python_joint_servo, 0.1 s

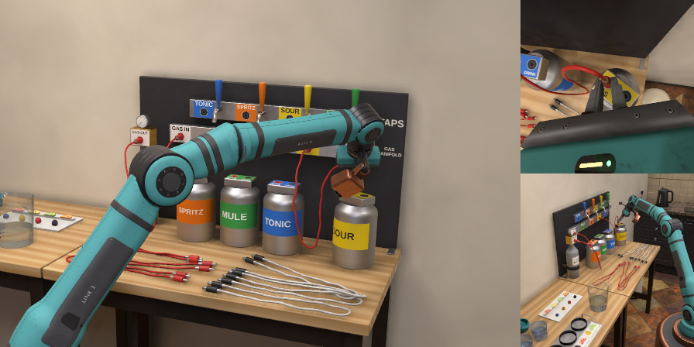R joints 60 32 54 31 77 115, 640 -774 1016, 57 1 -82, 5 -100 2, 14. Camera -1212 -557 1493, 97 2 -24, 3 -100 3
arm.servo_j([1.044, 0.555, 0.945, 0.536, 1.348, 2.003])
arm.gripper.move(0.014)

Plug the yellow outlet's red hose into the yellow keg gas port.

arm.servo_j([1.035, 0.570, 0.946, 0.501, 1.358, 2.017])
arm.gripper.move(0.000)
